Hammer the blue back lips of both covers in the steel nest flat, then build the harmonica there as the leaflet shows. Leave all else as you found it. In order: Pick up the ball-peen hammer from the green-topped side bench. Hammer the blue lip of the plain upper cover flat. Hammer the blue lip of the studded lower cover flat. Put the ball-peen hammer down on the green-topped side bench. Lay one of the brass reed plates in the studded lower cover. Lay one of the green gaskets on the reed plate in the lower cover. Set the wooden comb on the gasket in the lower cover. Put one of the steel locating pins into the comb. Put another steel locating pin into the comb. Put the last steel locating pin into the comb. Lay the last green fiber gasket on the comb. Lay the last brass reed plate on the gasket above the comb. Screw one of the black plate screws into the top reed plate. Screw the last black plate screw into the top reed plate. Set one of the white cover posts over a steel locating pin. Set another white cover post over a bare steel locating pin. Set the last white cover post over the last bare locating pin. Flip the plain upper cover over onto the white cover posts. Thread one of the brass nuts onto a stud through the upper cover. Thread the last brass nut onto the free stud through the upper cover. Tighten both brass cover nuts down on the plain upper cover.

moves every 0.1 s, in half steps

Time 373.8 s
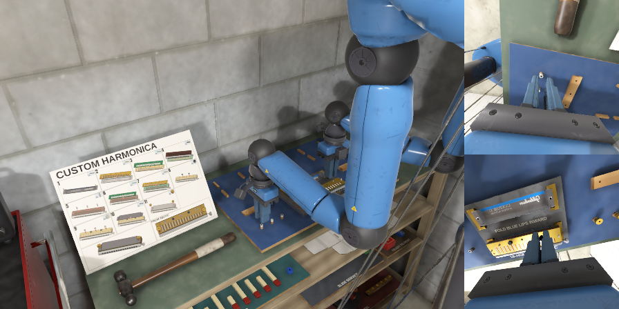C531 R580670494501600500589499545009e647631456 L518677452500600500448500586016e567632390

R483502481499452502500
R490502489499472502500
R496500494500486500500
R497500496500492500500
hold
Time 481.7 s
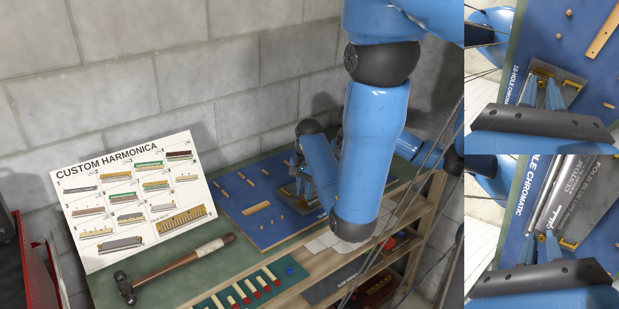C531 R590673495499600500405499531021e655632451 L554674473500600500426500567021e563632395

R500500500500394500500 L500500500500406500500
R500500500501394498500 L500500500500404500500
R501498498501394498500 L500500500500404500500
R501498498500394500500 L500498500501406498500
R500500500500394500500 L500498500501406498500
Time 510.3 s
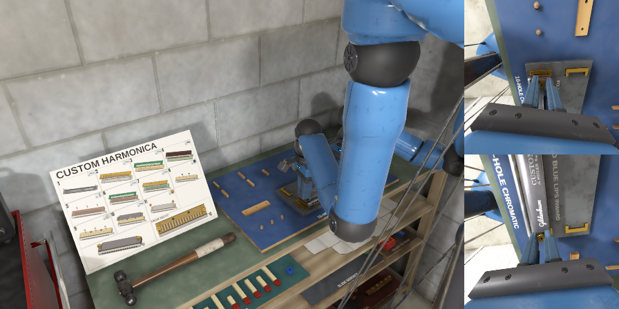C531 R590674495500600500453500588015e655632451 L554674473500600500480500598015e563632395

R497500501502608501500 L500502500500602500500
R500500500500608500500 L501502498500602500500
R500500500500602500500 L503502499500596500500
R500500500500564500500 L501502498500560500500
R500500500500522500500 L501502498500522500500
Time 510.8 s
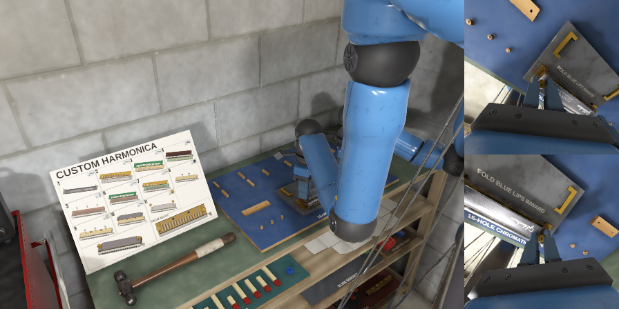C531 R590674495500600500530500595015e655632451 L554674473500600500552499585015e563632395

hold
hold
R500500500500500500511 L501502498500500500511
hold
hold
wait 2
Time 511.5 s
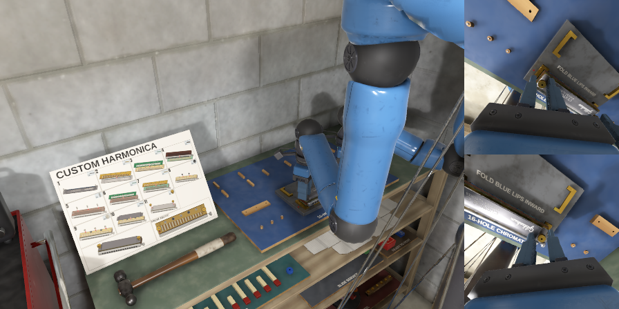C531 R590674495500600500530500595026e655632451 L554674473500600501553499585026e563632395

hold
hold
hold
R504474502502500501500 L498476499500498500500
R508448506503504504500 L493450497502496501500
R525440518506512510500 L472440489510488502500
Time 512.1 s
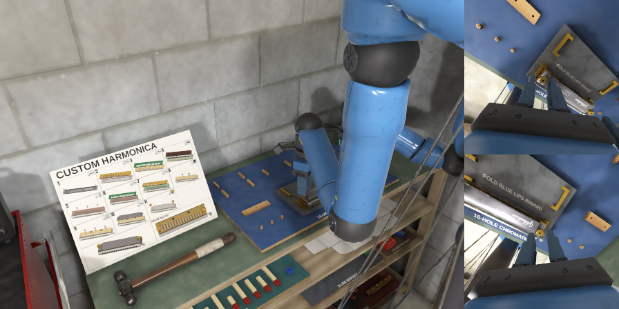C531 R592666496498600502533499594026e655632451 L552667472500600502551498586026e563632395

R544440529511520514500 L451440477519478502500
R559442534515524516500 L438440467522474504500
R564444537515526516500 L434444462519472507500
R554454532511524510500 L444456469513476506500
R537468524506518505500 L461468479509484504500
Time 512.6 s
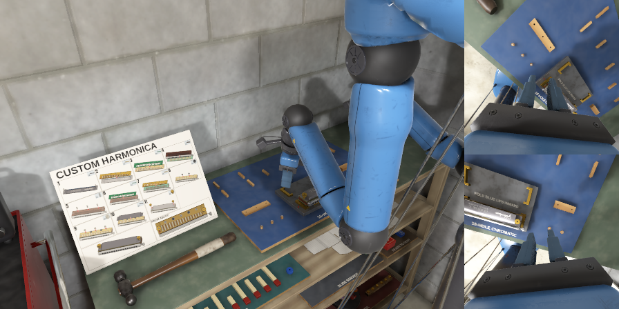C531 R606652505486598515553495585026e661631444 L537653464493598519531484594026e566631387

R517486515504508502500 L477484492504492502500
hold
hold
R500500500
R501500498500498500500 L503500499500498500497
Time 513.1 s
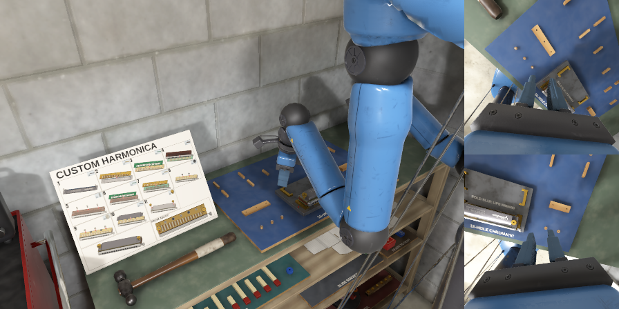C531 R608651507486598516554494584026e662631444 L535651463493598519529484594026e567631387

R499502497501486498500 L505502503500486500497
R495504497502470496500 L509508504499472497500
R489508495503450495500 L514512509501456494500
R486512491503436493500 L519516511500442491500
R483512490503426493500 L524518511501432489500
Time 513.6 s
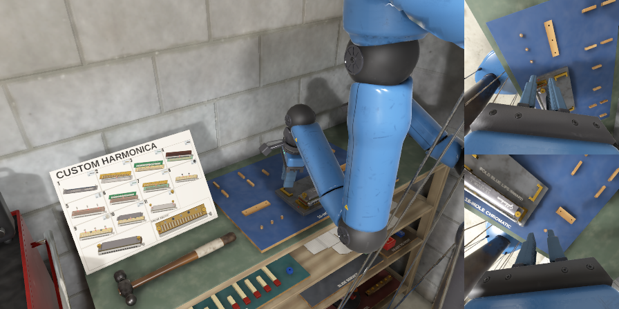C531 R606653505485598513521491597026e661631444 L538654465491598516497484599023e566631387

R483512490505420494500 L525518512501426487500
R485514489506418492500 L527520513501424485500
R485514489505418489500 L527520513499424484500
R483514490507418490500 L527520513499424484500
R483514490508418493500 L526520515498424481500
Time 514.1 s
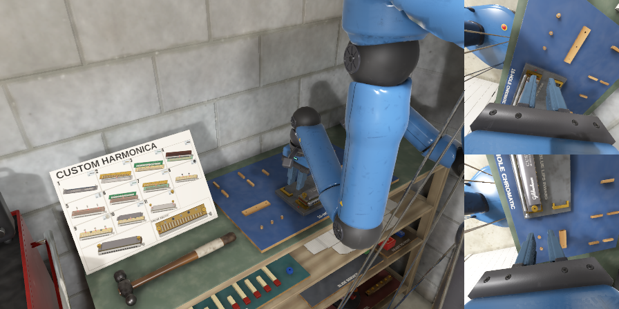C531 R601657502486599507446487583026e660632446 L546660469495599510431489571023e564632390

R485514491509418491500 L529524514496422485500
R486512491509418491500 L529524514494424490500
R486512491507418490500 L527522513494432493500
R485514491508420488500 L522520510494442495500
R479518488505420489500 L514514507495458496500
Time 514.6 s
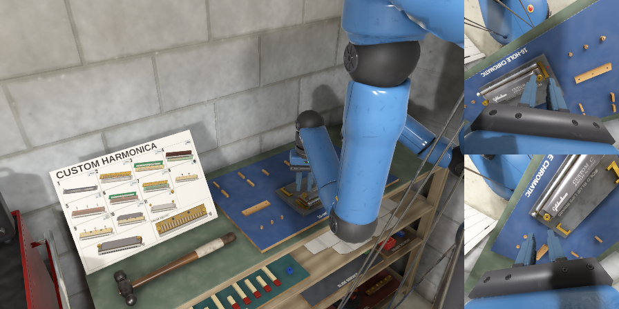C531 R596661499492600505401492512026e658632448 L553666472499600503400499509023e563632395

R476524484501418489500 L509508504499474497500
R477524483498424490500 L505504503498486499500
R479522483497436492500 L504502502498494499500
R484514488498456495500 L502500501500498500500
R490508493499472497500
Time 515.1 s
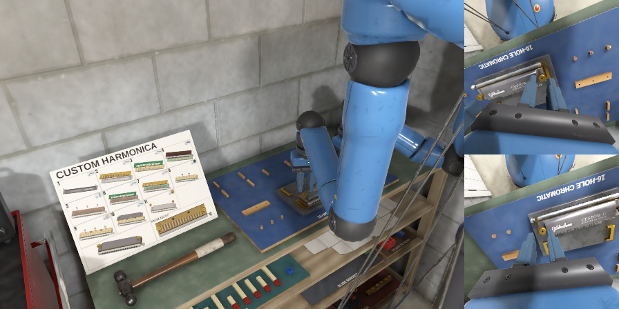C531 R591667495498600501411499455026e655632451 L554667473500600502400500499023e563632396

R497506496499484497500
R498502499
R498500499500498500500
hold
hold
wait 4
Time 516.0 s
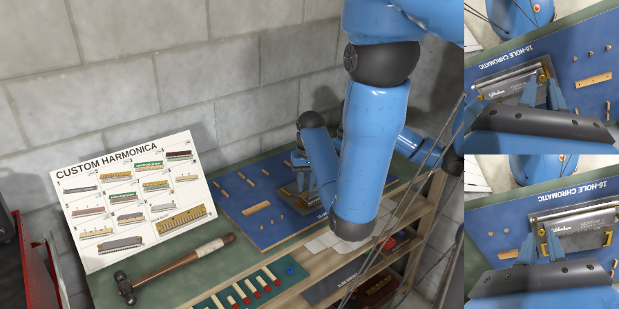C531 R590667495499600501413499450026e654632452 L554667473500600502400500499023e563632396

R500514500498500499500 L498514499498500499500
R503528499 L498528499496500500500
R503528499 L500528500
R500522500 L500522500
R500512500 L501514498
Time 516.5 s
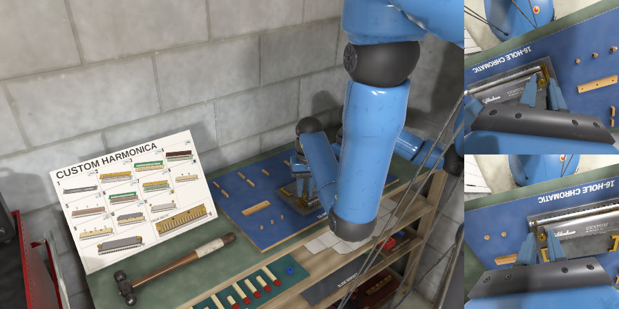C531 R590673495499600500413499450026e655632451 L554673473500600500400500499023e563632395

hold
hold
R500500500501500498492 L500498500500500500492
hold
hold
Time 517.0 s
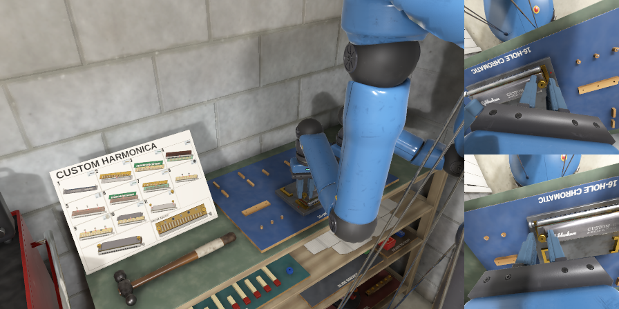C531 R591674495500600500413500450019e655632451 L554674473500600500400500499023e563632395

R500500500500500500492
hold
R500498500500500500494 L500500500500500500494
hold
R500500500500500500494 L500500500500500500494
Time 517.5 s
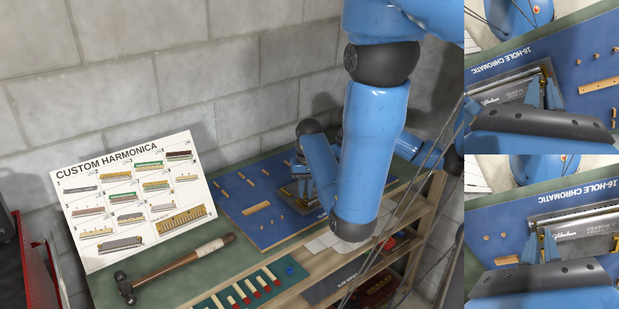C531 R590674495500600500413500450015e655632451 L554674473500600500400500499015e563632395

R500500500499506502500 L500500500500506500500
R500500500500542500500 L500500500500536500500
R500500500500578500500 L500500500500568500500
R500500500500592500500 L500500500500582500500
R500498500500596500500 L502500501500586500500
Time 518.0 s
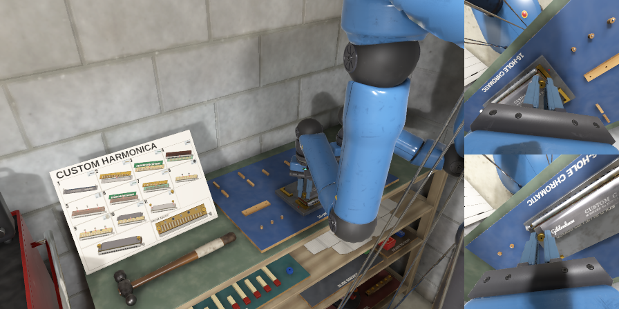C531 R591674495500600500401500487015e655632451 L554674473500600500405500533015e563632395

R498498499499598502500 L502500501500588500500
R498500499499598502500 L501500498500588500500
R498500499500598500500 L501500498500586500500
R498498499500598500500 L501500498500586500500
R500498500500598500500 L501500498498586499500
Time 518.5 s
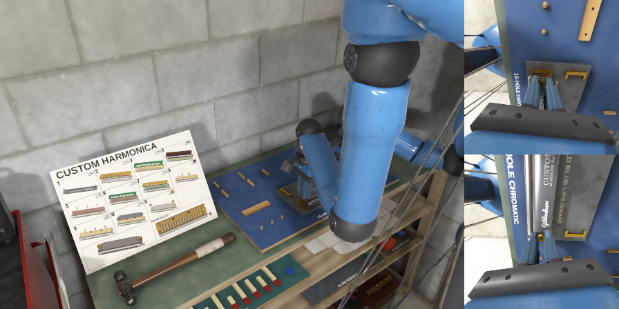C531 R590674495500600500437500578016e655632451 L554674473500600501467499594015e563632395

R500498500500598500500 L501500498498586499500
R500500500500596500500 L501500498500586500500
R500500500500590500500 L501500498500580500500
R500500500500558500500 L501498498500548500500
L501498498500518500500
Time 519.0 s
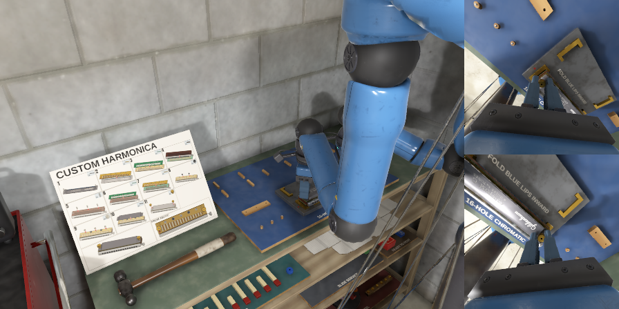C531 R590674495500600499512501599015e655632451 L554674473500600500535500594015e563632395

hold
hold
L501500498500500500510
L500500500500500500506
hold
hold
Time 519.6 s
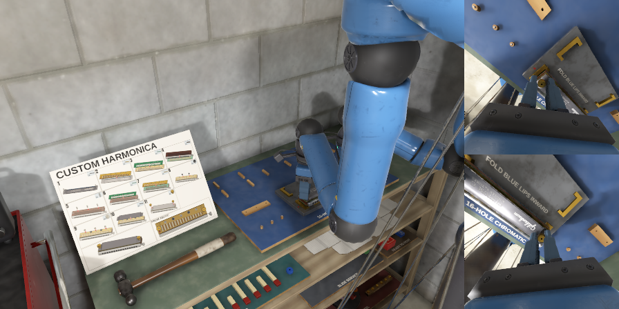C531 R590674495500600499513501599015e655632451 L554674473500600500537500593021e563632395

hold
L500498500
L500498500500494500500
L500500500500454500500
L500500500500412500500
L500500500500396500500
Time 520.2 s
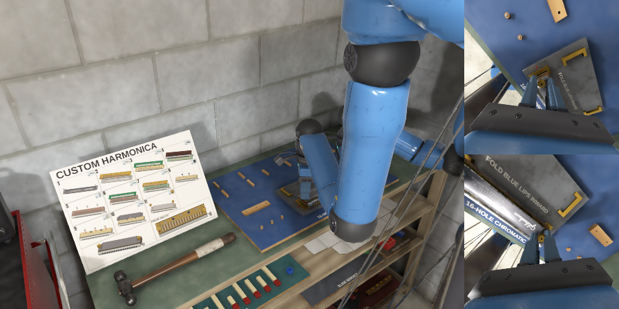C531 R590674495500600499513501599015e655632451 L554674473500600500503500600021e563632395

L500500500500394500500
L500500500500392500500
L500498500500390500500
L500498500500392500500
L500500500501392498500
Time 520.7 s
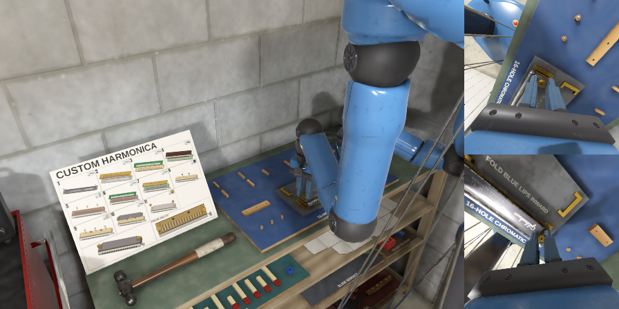C531 R590674495500600499513501599015e655632451 L554674473500600500422499562021e563632395

L501500498501392498500
L501500498498392499500
L500500500498392499500
L500500500500400500500
L500500500500438500500
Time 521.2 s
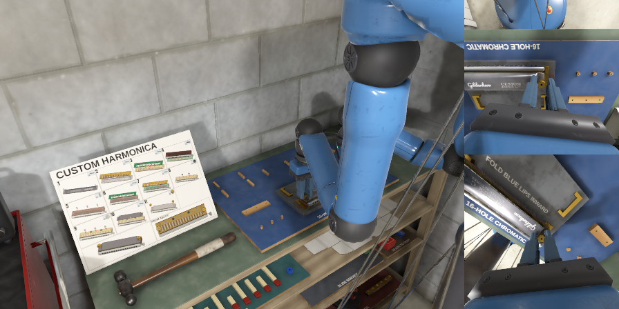C531 R590674495500600499513501599015e655632451 L554674473500600500410500457021e563632395

L500498500500478500500
hold
L500500500500500500492
hold
hold
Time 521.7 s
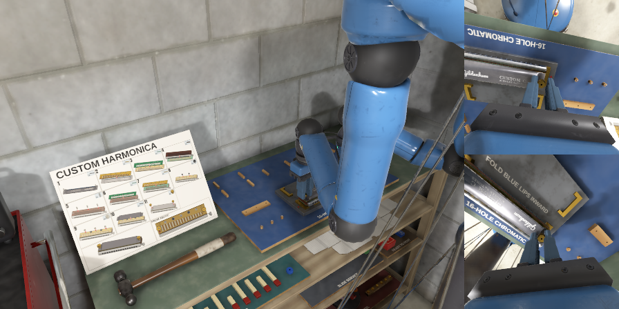C531 R590674495500600499513501599015e655632451 L554674473500600500414500448019e563632395

L500500500500502500494
hold
L500500500500500500494
L500500500500508500500
L500500500500546500500
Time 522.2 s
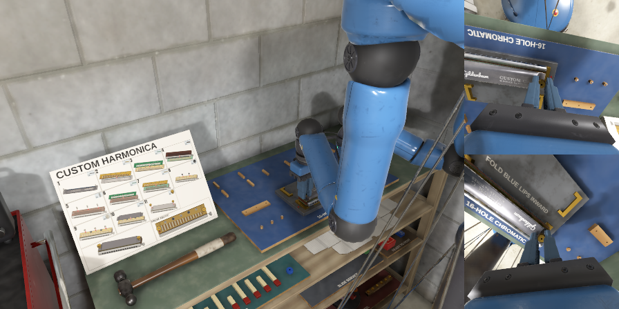C531 R590674495500600499513501599015e655632451 L554674473500600500413500451014e563632395

L500500500500588500500
L500500500500606500500
L500500500500608500500
L500500500500608500500
L500498500500610500500
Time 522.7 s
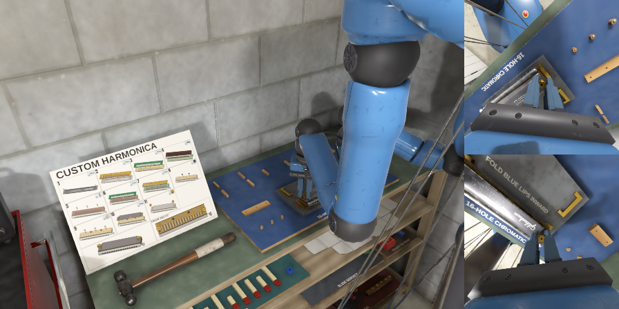C531 R590674495500600499513501599015e655632451 L554674473500600500409500541015e563632395

L500498500500610500500
L501500498500608500500
L501500498500608500500
L503500499500610500500
L503500499500612500500
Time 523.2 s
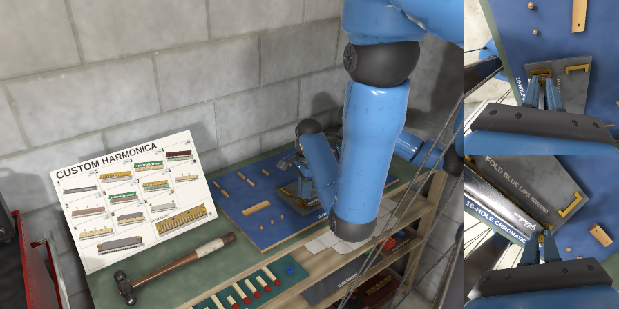C531 R590674495500600499513501599015e655632451 L554674473500600500489500599016e563632395

L501500498500602500500
L501500498500562500500
L500500500500522500500
hold
hold
L500500500500502500510
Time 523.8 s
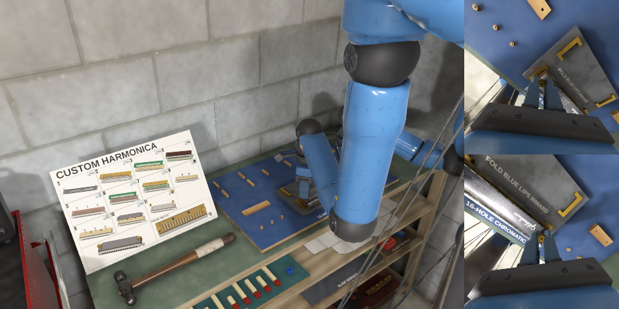C531 R590674495500600499513501599015e655632451 L554674473500600500537500593015e563632395

L500500500500502500507
hold
L500500500500500500500
hold
hold
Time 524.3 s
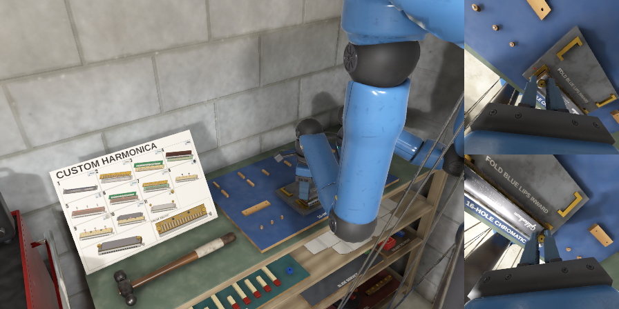C531 R590674495500600499513501599015e655632451 L554674473500600500537500593022e563632395

L500498500500476500500
L500498500500432500500
L500500500500402500500
L500500500500396500500
L500500500500394500500
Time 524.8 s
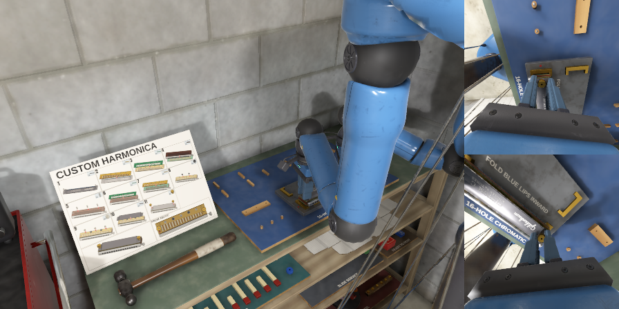C531 R590674495500600499513501599015e655632451 L554674473500600500474500597022e563632395

L500500500500392500500
L500500500500394500500
L500500500500394500500
L500498500500392500500
L500498500500394500500
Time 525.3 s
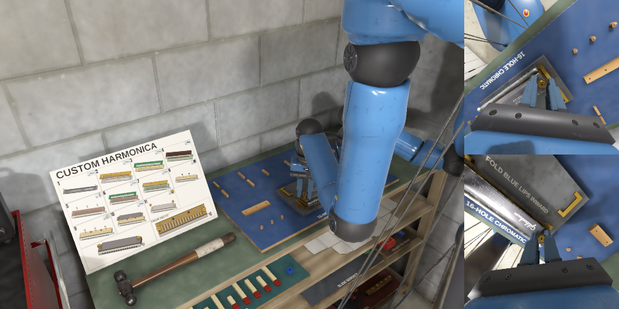C531 R590674495500600499513501599015e655632451 L554674473500600500404500528022e563632395

L500500500501394498500
L501500498501394498500
L501500498500394500500
L500500500500394500500
L500500500500394500500
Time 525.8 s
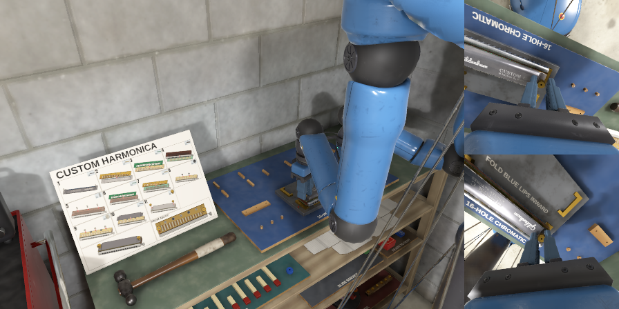C531 R590674495500600499513501599015e655632451 L554674473500600500433500426022e563632395

L500500500500392500500
L500500500500416500500
L500498500500462500500
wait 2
L500500500500500500492
hold
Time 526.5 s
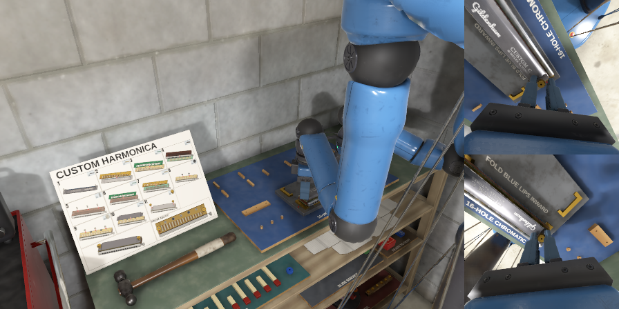C531 R590674495500600499513501599015e655632451 L554674473500600500475500403022e563632395

hold
hold
hold
L500500500500500500494
hold
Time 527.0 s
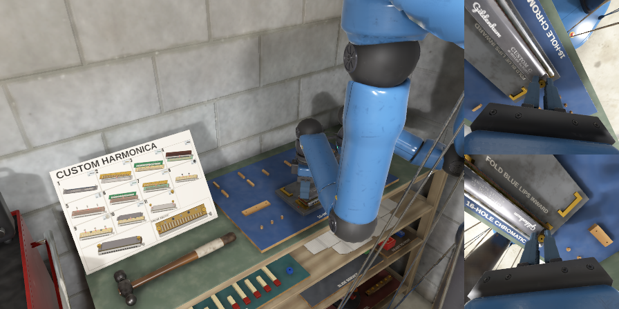C531 R590674495500600499513501599015e655632451 L554674473500600500475500403014e563632395

L500500500500500500494
L500500500500524500500
L500500500500568500500
L500500500500598500500
L500500500500608500500
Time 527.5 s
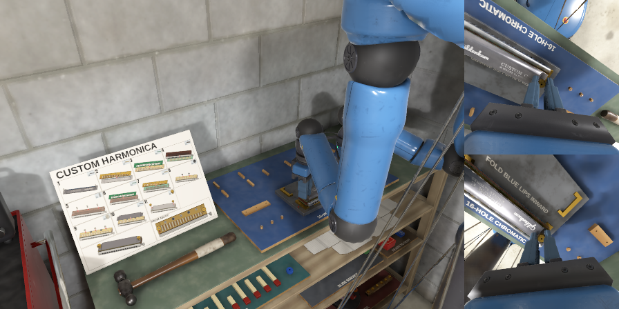C531 R590674495500600499513501599015e655632451 L554674473500600500429500430015e563632395

L500500500500608500500
L500500500500606500500
L501500498500608500500
L501500498500610500500
L500500500500608500500
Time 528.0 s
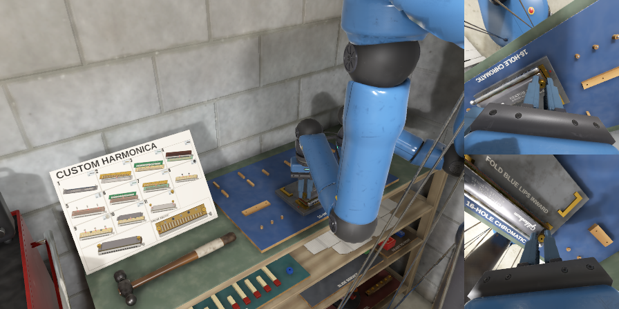C531 R590674495500600499513501599015e655632451 L554674473500600500403500524015e563632395

L500500500500606500500
L500500500500608500500
L500500500500608500500
L502500501500606500500
L502500501500606500500
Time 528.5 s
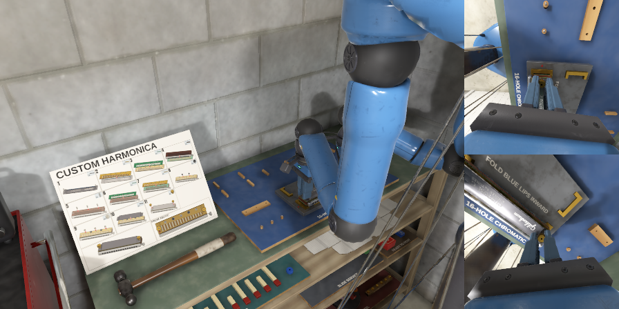C531 R590674495500600499513501599015e655632451 L554674473501600500460500592015e563632395

L500500500502608501500
L500500500502610501500
L500500500500584500500
L500500500500538500500
hold
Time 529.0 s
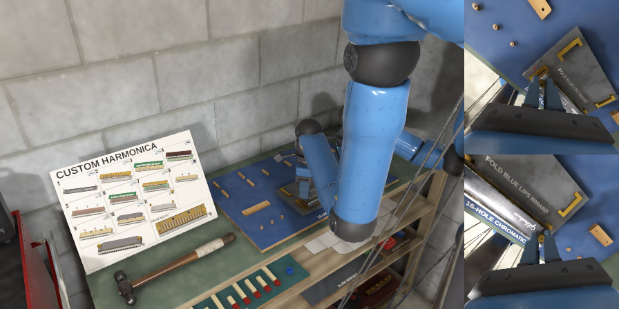C531 R590674495500600499513501599015e655632451 L554674473500600500536500593014e563632395

hold
R500500500502500501511 L501498498500502500512
hold
hold
L500500500
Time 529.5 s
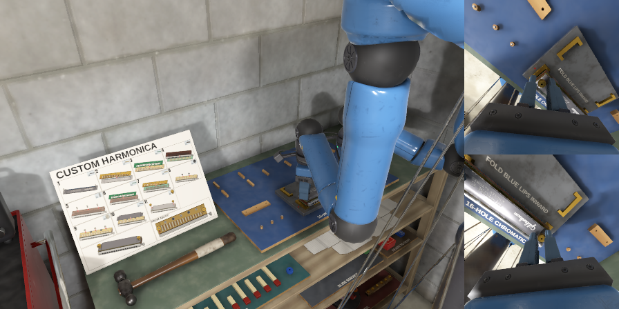C531 R590674495499600500513500599025e655632451 L554674473500600500537500593027e563632395

hold
hold
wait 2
R504474502 L498474499502498501500
R509448504502504501500 L491448496505496503500
R525440516507512508500 L471440486512488503500
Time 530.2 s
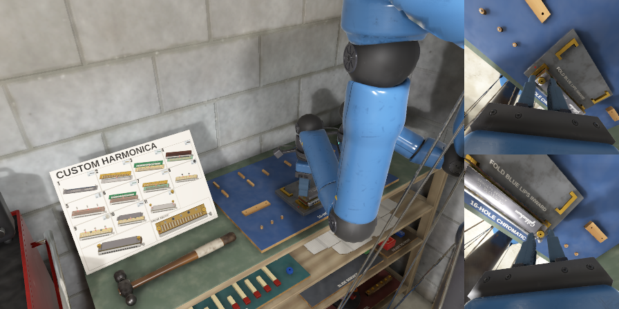C531 R591668496499600501514500599026e655632451 L553668473499600502536498593026e563632395

R544440529513520515500 L450442474517480501500
R558440536514524518500 L438442467519474502500
R562444538513526515500 L433444464519472507500
R551456533511522510500 L443454471514478507500
R536470526508516506500 L458468480509484504500
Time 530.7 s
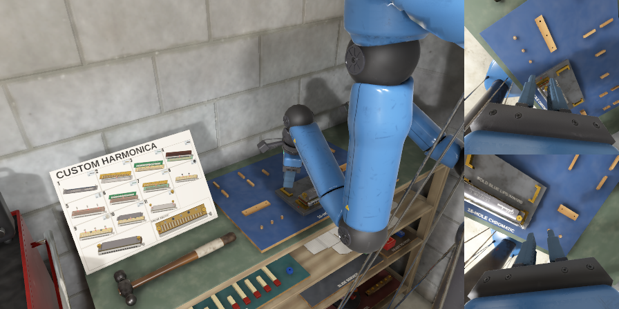C531 R605653505487598514535492593026e661631444 L538653464494598518515483597026e566631387

R520486514504508502500 L477486492
hold
R499500502 L500500500
hold
hold
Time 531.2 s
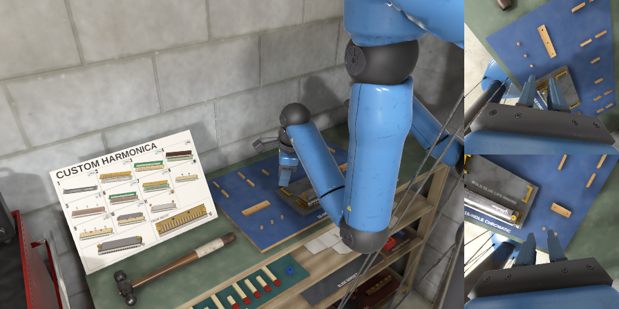C531 R608651507486598516539491592026e661631444 L535651463492598519512482598026e567631387

L500500500500498500500
hold
hold
hold
hold
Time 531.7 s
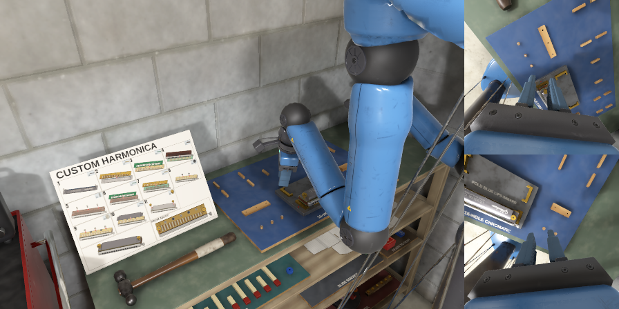C531 R608651507486598516539491592026e661631444 L535651463492598519511482598026e567631387

hold
hold
hold
hold
hold
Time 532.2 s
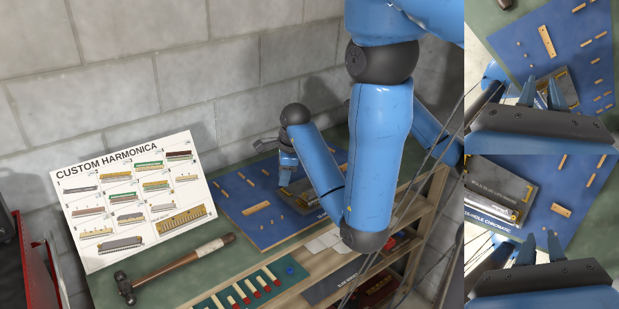C531 R608651507486598516539491592026e661631444 L535651463492598519511482598026e567631387

done
